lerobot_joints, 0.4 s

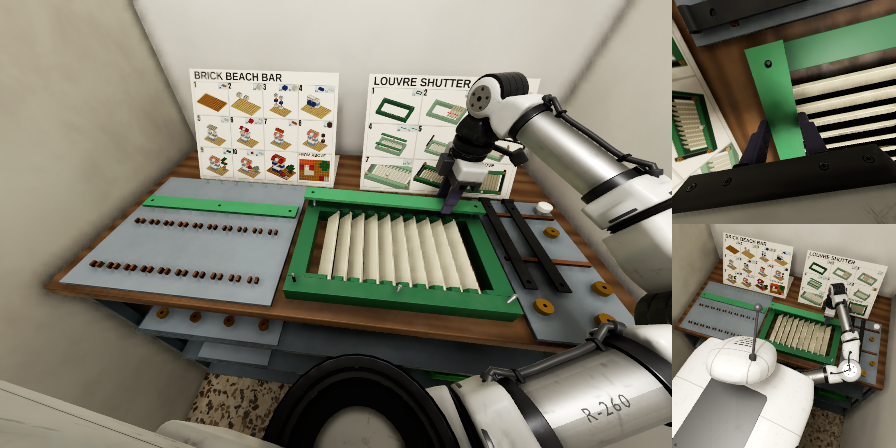R joints 69 105 -74 99 109 -102 -63, 703 -137 895, 0 3 -100, -99 -13 0, 39. Torso joints 447. Base. Camera 249 18 1240, 68 16 -72, 22 -97 0
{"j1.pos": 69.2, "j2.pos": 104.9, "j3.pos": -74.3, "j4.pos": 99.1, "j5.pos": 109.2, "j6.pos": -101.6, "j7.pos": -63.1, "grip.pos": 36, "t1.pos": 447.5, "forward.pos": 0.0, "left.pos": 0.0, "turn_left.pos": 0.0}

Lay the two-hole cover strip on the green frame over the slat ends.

{"j1.pos": 69.2, "j2.pos": 104.2, "j3.pos": -75.0, "j4.pos": 99.5, "j5.pos": 108.6, "j6.pos": -101.2, "j7.pos": -62.7, "grip.pos": 27, "t1.pos": 447.5, "forward.pos": 0.1, "left.pos": 0.0, "turn_left.pos": 0.0}
